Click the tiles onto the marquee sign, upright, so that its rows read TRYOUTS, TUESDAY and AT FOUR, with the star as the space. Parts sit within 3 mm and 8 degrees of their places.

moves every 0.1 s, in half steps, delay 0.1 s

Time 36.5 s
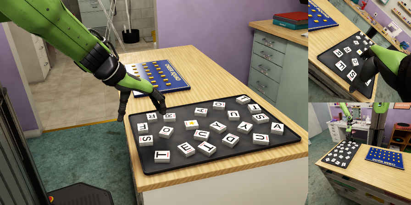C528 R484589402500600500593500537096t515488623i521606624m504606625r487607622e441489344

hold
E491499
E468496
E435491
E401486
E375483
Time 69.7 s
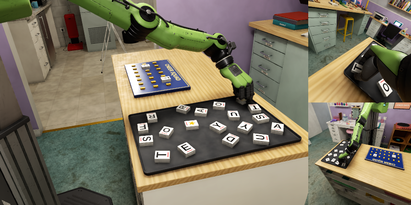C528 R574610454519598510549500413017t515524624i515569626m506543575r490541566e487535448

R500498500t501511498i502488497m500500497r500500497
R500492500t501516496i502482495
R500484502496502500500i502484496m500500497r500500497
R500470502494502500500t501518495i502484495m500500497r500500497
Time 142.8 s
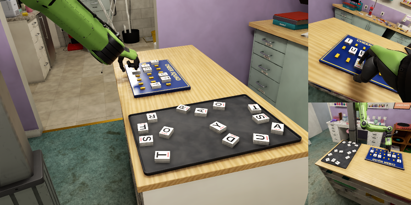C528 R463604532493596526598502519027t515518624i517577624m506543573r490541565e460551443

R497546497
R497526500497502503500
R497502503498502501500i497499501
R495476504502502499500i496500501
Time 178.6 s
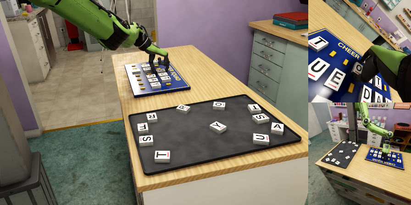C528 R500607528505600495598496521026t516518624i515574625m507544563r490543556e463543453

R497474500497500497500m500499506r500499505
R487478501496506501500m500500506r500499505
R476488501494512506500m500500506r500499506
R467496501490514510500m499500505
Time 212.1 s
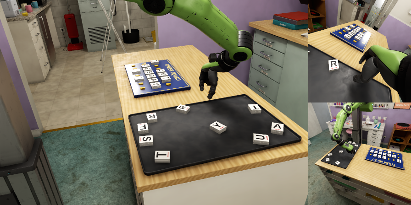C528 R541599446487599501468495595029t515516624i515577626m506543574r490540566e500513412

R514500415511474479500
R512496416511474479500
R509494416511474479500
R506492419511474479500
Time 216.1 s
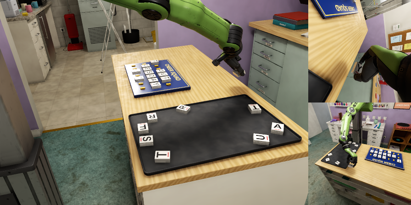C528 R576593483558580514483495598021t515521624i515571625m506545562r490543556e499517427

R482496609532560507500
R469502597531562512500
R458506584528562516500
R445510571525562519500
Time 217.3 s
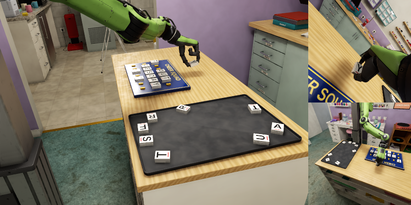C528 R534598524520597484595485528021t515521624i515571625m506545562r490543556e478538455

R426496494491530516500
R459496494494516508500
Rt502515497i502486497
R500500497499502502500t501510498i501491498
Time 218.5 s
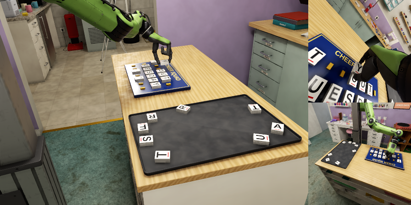C528 R502598537506597476599498517022t515521624i516572626m506545563r490543556e463540471

R504498496
R506500497
hold
hold
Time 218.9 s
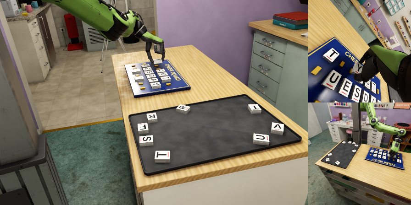C528 R497598541507597476598498520022t515521624i516572626m506545563r490543556e461540473

hold
hold
hold
R501516499501500501500
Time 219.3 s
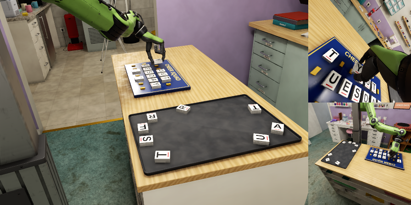C528 R497598541507597476598498520022t515521624i516572626m506545563r490543556e461540473

R501532496
R500532497503500503500
R500522500
R500516500503500500500
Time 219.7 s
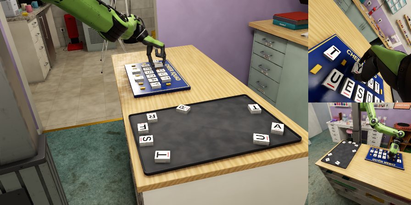C528 R497603540506597478598499520022t515521624i516572626m506545563r490543556e460541473

R499514499503500500500t501506499i500493499
R499512499t500502500i500498500
R500510500501500501500t500499500i500501500
Rt500498500i501502500
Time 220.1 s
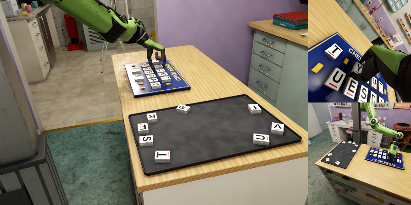C528 R497606540505598479598499520023t515521624i515572626m506545563r490543556e459542473

Rt500497500i500503500
R499500499t500496500i500503500
R497498500
R497486500499500499500t500496500
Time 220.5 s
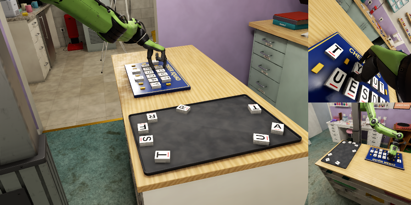C528 R498607540505598480598499520025t515520624i516575626m506545563r490543556e459542473

R496474499496500499500t500495500
R487476498496504499500t500495500
R476486498497508503500t500499500m500499504r500499504
R467496498494508506500t500502500m500499507r500498506
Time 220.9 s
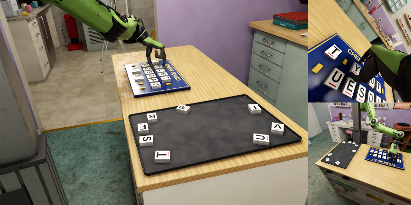C528 R496603540505597478598499519030t515516624i515576626m506545563r490543556e459541473

R467502498493508507500m500498507r500497507
R480516497496506507500m500500506r500499505
R493528499497502506500i499499499m500500504r500500504
R497538494497500506500
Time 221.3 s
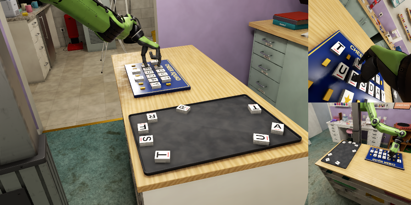C528 R490603540500597474599504514027t515517624i515577626m506543571r490540563e456541476

R496546493496500507500i501498500
R499546493
R497542494
R499524496494502503500i502497502
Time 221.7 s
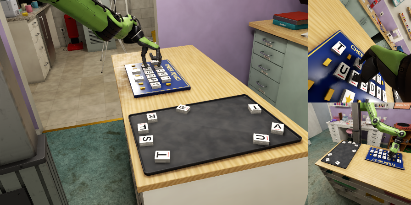C528 R490604540500597475599504514028t515518624i514577624m506543574r490541565e456541476

R499502499496502501500
R499480501496502499500i501496501
R499460504
R497464503499502499500i499500500
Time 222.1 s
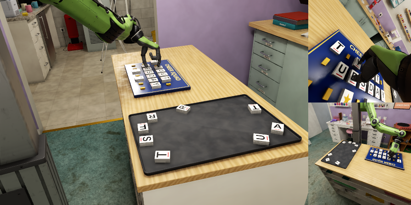C528 R490602539501596474599503514027t515518624i516575626m506544574r490541565e457542475

Rm500500501
Ri499501499
hold
hold
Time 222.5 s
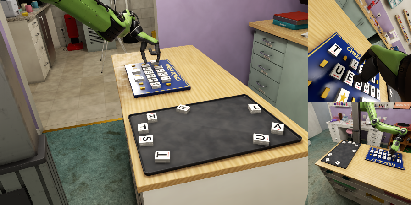C528 R490597540502596473599502513026t515518624i515575626m506543574r490541565e458541475

Ri500501500
B500500496
B500500484
Rr500500501 B500500467
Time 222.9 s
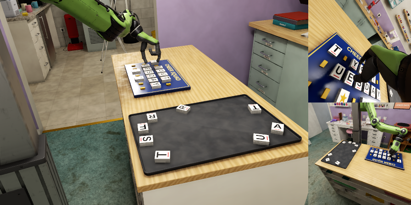C528 R490598539501596473599502513027t515518624i515576625m506543574r490541565e458541475

R504500499 B500500451
B500500440
R504500498 B500500433
B500500431
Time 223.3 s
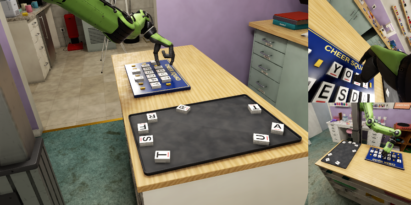C528 R512598521497596473600502497027t515518624i515576625m506543574r490541566e472541460

B500500434
B500500442
B500500454
B500500468
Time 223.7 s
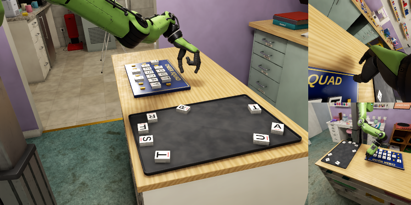C528 R532598497493596474598502480027t515518624i515576625m506543574r490541566e480541447

R495498502 B500500485
hold
hold
hold
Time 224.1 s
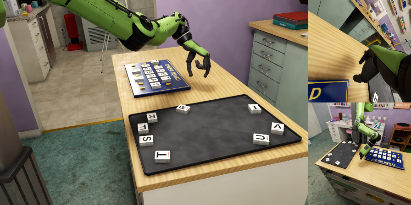C528 R538598488491596475597502474027t515518624i515576625m506543574r490541566e483541441

R500500500
hold
hold
R536504483501494492500t500498500i500502500
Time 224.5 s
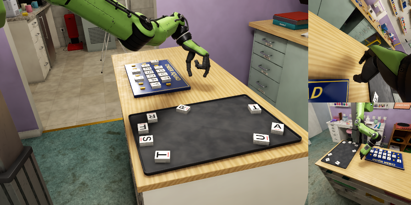C528 R538598488491596475597502475027t515518624i515576625m506543574r490541566e483541441

R574506464503486482500
R591504454502484479500
R590500452502484479500
R587496450501482478500
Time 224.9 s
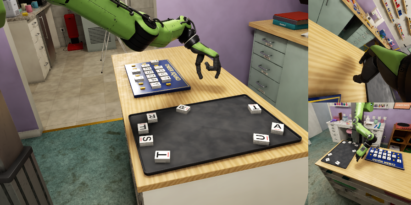C528 R551599482503597476598493482029t515516624i515577625m506543574r490541566e487539435

R583494449499480478500
R580494445496478479500
R578494440495476482500
R576496435492474483500
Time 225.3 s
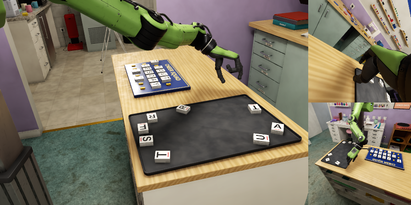C528 R570598471521595477598478497029t515516624i515577625m506543574r490541566e493536425

R571496431492472483500
R565496430489470484500
R557494429488468488500
R550496430486468492500
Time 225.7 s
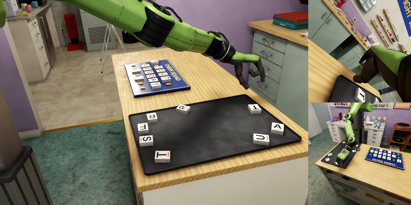C528 R586597457536590476593468518030t515516624i515577625m506543574r490541566e497531414

R541498430485468494500
R533498434486468498500
R526500435485468500500
R519500436484468502500
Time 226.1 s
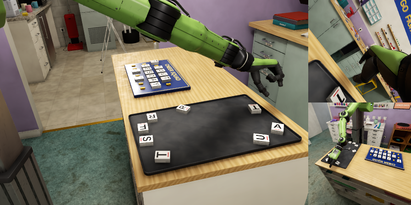C528 R596596442546586477584467544030t515516624i515577625m506543574r490541566e501526405

R512500438485468504500
R503502438485468509500
R496504437484468511500
R491504440484470511500
